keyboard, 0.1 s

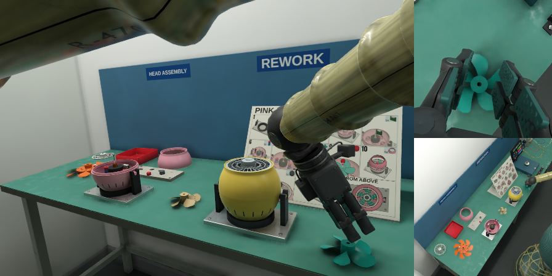R 265 294 483, 51 86 0, 0 1 -100, 37. Base. Camera 366, -1 21 98, 100 7 0

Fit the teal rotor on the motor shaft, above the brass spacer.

> f7
